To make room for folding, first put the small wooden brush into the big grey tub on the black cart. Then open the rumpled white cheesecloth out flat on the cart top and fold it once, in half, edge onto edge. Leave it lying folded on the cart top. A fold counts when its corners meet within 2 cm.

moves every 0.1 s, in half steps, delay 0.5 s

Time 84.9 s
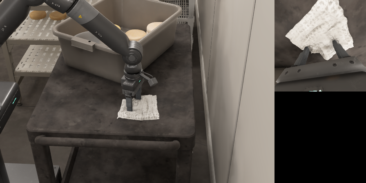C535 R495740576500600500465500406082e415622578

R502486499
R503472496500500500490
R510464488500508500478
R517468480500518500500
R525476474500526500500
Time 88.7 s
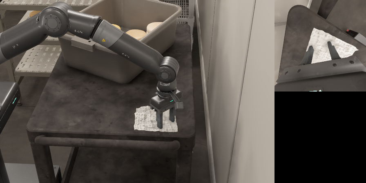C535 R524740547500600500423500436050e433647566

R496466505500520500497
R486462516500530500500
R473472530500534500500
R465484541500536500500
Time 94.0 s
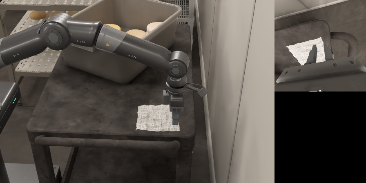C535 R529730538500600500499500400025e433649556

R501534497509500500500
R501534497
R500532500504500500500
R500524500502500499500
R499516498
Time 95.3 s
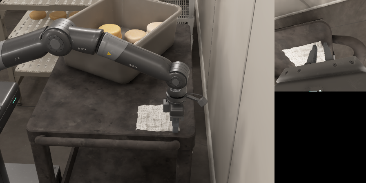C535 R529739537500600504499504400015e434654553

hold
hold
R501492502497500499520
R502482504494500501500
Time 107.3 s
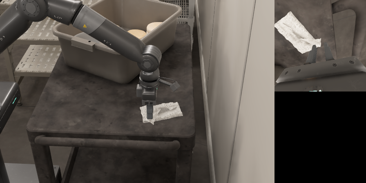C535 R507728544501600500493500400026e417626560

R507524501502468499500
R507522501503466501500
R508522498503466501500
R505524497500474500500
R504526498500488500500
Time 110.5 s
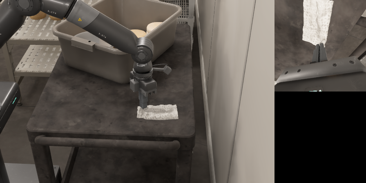C535 R499727558500600500557500418002e411619561

hold
hold
hold
R504486503500504500500
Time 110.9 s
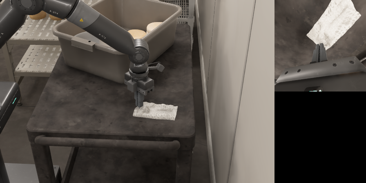C535 R497735567500600500571500430002e413621563

R506476508500508500500
R514476518500516500500
R517484525500522500500
R519490528500522500500
R516494523500520500500
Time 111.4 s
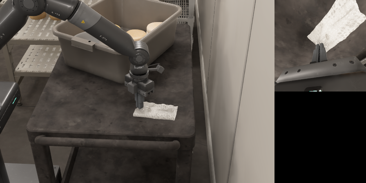C535 R497736567500600500571500430002e413621563

R510498515
hold
R500500500
hold
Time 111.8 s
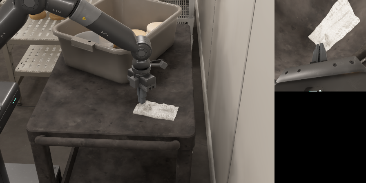C535 R500731571500600500562500421002e414622567

R500498500500502500500
R501486497500506500500
R503470494500510500500
R505456493500512500500
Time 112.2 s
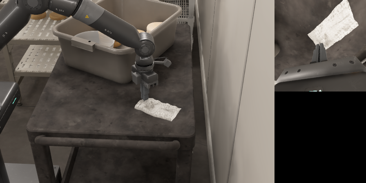C535 R502731574500600500556500417002e415622568

R507452492500514500500
R504456491500514500500
R503466494500512500500
R501482497
R500494500
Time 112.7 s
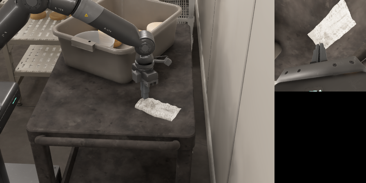C535 R503727573500600500552500414002e414621568

hold
hold
hold
R514506527
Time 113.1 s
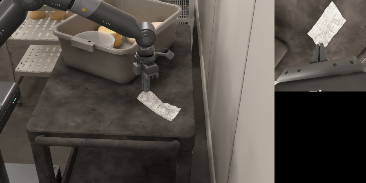C535 R504718572500600500544500410002e412619568

R526516554
R532538569
R529558564
R516568544
R502560521
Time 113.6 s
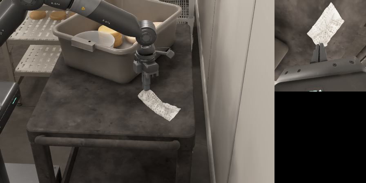C535 R505719573500600500544500410002e413620569

R497536506
R499512503
R500500500
hold
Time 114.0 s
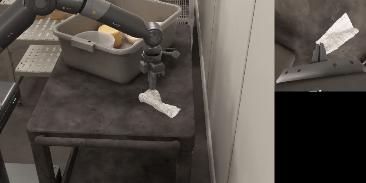C535 R510730586499600500544500410002e420628575

R497500499502502499500
R488506499502510499500
R478512498500518500500
R478516496500520500500
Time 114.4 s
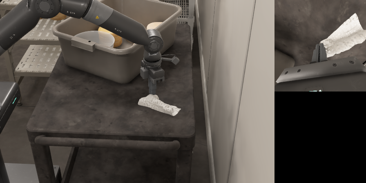C535 R510734587500600500544500410002e421629575

R482518496500516500500
R492512497
R497504499
hold
hold
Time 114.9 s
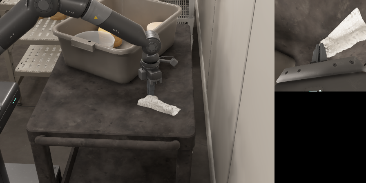C535 R507736587500600500536500407002e420628576

hold
R500500500500502500516
hold
hold
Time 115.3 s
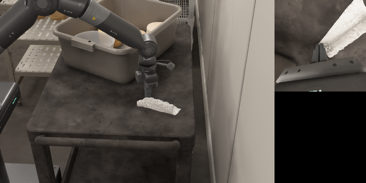C535 R505738586500600501531500405002e420627576

hold
hold
hold
R500496500
R500482500
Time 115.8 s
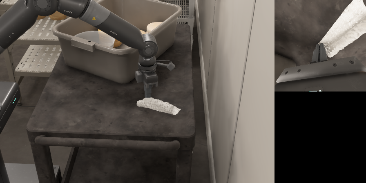C535 R505738586500600501530500405002e420627576

R504466498
R510460493500508500500
R518466486500516500503
R527476482500526500500
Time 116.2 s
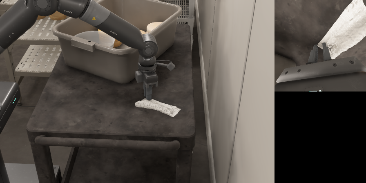C535 R505738586500600501530500405018e419627576

R533484476500534500500
R534488475500536500500
R536490474500536500500
R538492473500536500500
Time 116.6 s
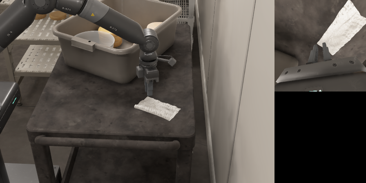C535 R507731585500600501525501403018e418626576

R537494472500538500500
R537492472499538498500
R538490473499536498500
R536492474500536500500
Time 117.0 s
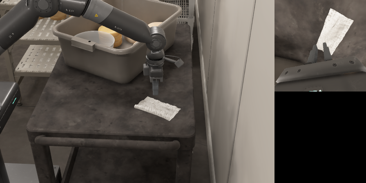C535 R514728579500600501499501400021e422630576

R536492474500536500500
R534492475500532500500
R528494481500526500500
R516496487500516500500
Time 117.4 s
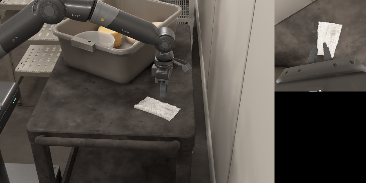C535 R522726574501600500472500404021e427637575

hold
hold
hold
R490510503
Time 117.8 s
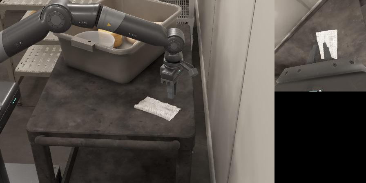C535 R530725568500600500450500413021e431645574

R478520505501500497500
R464528510504502495500
R457532509505504497500
R461534507505504497500
R470532507
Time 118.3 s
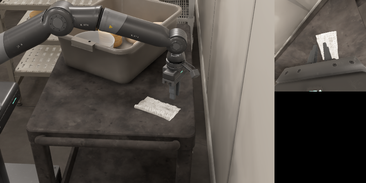C535 R530725568500600500448500415021e432645573

R482530505502500499500
R492528502
R497524499
R500520500
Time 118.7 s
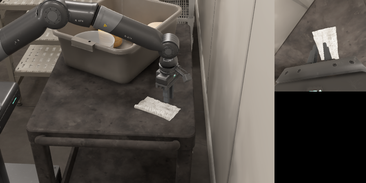C535 R522732570502600503446504416021e427637574

R500512500
hold
R500502500500500500490
R500502500500500500490
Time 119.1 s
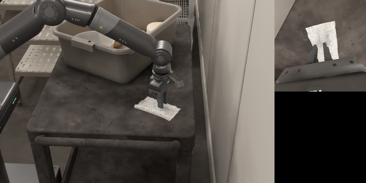C535 R519738570503600504446505416021e427637574

R500502500500500500490
R500502500500500500490
R498502501500500500495
R498502501500500500495
R500502500500500500495
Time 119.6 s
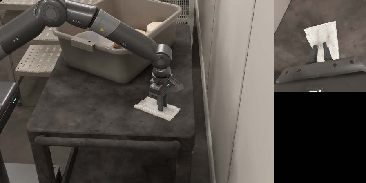C535 R519740570503600504446505416021e427637574

hold
hold
hold
hold
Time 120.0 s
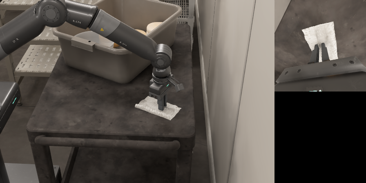C535 R519740570503600504446505416011e427637574

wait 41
R501484502
R501466502498498501500
R501446502495496503495
R501438502495496503500
R501442502496496502500
R500458500497498504500
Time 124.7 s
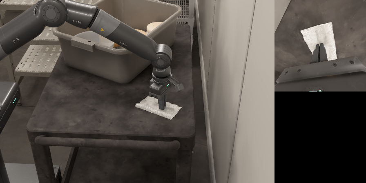C535 R519740570503600504446505416002e427637574

R501478502
R500492500
hold
hold
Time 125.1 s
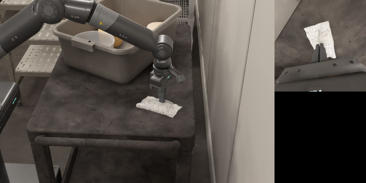C535 R519728571502600501448502415002e424634575

hold
hold
R515504524499494498500
R528510546499490498500
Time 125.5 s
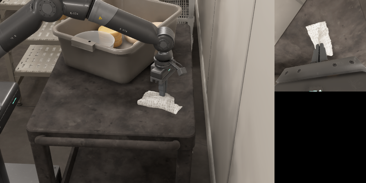C535 R519724571500600500448500414002e424633576

R529532552
R522550538
R513558520
R502550504500498500500
R498530496
R498510496500500500500
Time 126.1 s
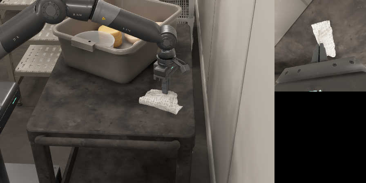C535 R524727578501600500452500412002e427639579

hold
hold
hold
R500506500
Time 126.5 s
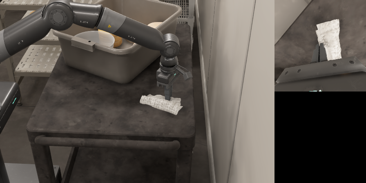C535 R525738581500600500453500412002e431644580

R500510500500500500511
R500508500
hold
hold
hold
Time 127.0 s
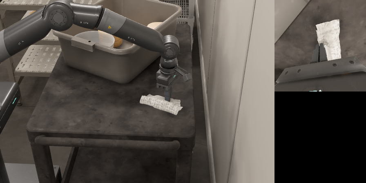C535 R525738580501600500453500412002e431644580

hold
R500496500
R501482502
R501464502
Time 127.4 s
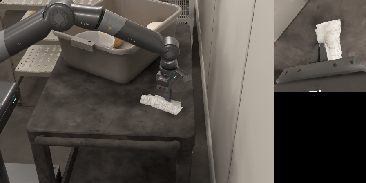C535 R525739580501600500453500412013e431644580

R500440496
R498426483500500500517
R492426455
R486434430
R483442421
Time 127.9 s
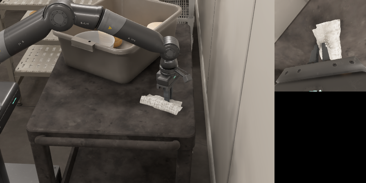C535 R525737581501600500453500412013e430643580

R484450427
R487462441
R493474461
R495488482
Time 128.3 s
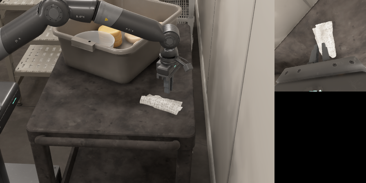C535 R524722574501600500453500412016e426636575

R499496494
hold
hold
R498510513499500503482
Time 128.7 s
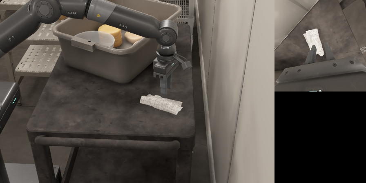C535 R521712560501600500453500412030e423632570

R497524529
R495540547e503504532
R492548558498500501500
R491552565
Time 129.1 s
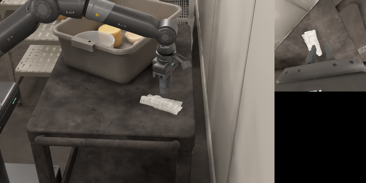C535 R521711559501600500453500412030e423632569

R494554562498498501500
R495558547498498501500
R496560527
R497552511
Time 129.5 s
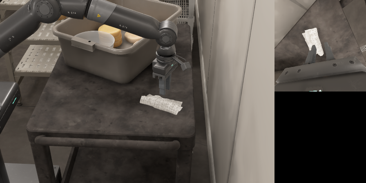C535 R520718566499600499453499412025e424633575

R498542501
R499536498
R498528496500500500513
R496516493
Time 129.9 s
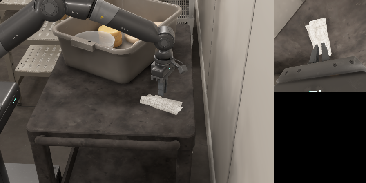C535 R519730577498600498454497411012e426637581

R494506488500500500526
R492502484
R493502486500500500537
R493502486
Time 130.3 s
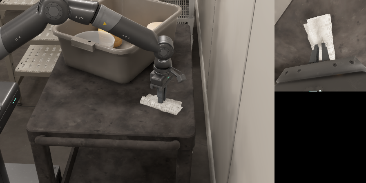C535 R519739578498600498453497412012e428639581

R494502488500500500532
R494502488
R492502489
R494502492
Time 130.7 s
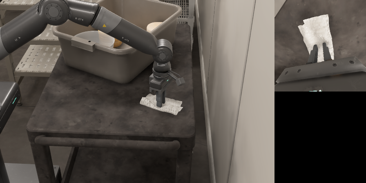C535 R517740575499600498453498412028e427638579

R496502497498500501500
hold
hold
R499486498
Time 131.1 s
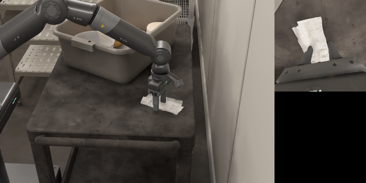C535 R516740573499600498453498412063e426637578

R499470498
R502452495
R505442488500500500500
R513432473502500499500
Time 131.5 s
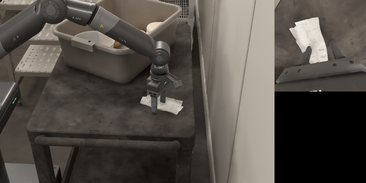C535 R516740572499600498453498412064e426636578

R517426459
R520426451502500499500
R518434457502502499500
R514452466502502499500
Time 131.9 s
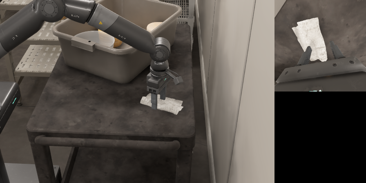C535 R516733571499600498453497412064e424633577

R509468479502500499500
R503486489
hold
hold
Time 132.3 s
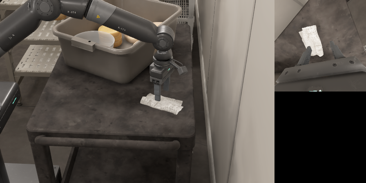C535 R519717563500600499453499412064e423632572

hold
R508508511500500500460
R515518524500502500460
R521532541500502500460
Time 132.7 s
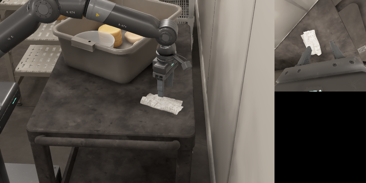C535 R521712559500600500453500412064e423632570

R528540549500502500500
R531548556500502500464
R531548556500502500500
R529546551
R525544539500502500500
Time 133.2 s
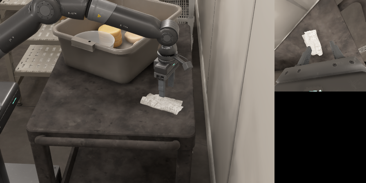C535 R523714562500600500452500412059e426635572

R519542528
R515544517
R509540509
R505534504
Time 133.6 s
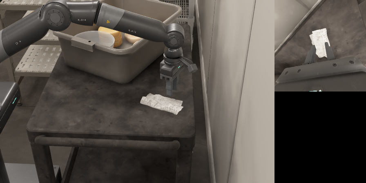C535 R529724574499600500451500413024e432646577

R503526501
R500524500
hold
R500504500
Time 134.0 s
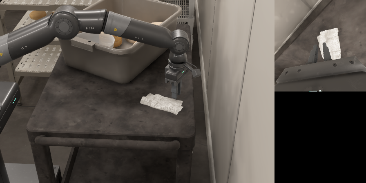C535 R533734579499600500450499413019e436654579

hold
R500500500500500500481
hold
hold
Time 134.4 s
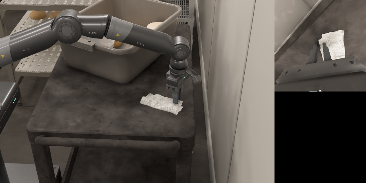C535 R534739579499600500450500413019e436656579

hold
hold
hold
hold
hold
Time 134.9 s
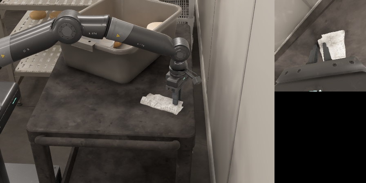C535 R534740579500600500450500413019e437656579

hold
hold
R497486495
R495472491500502500500
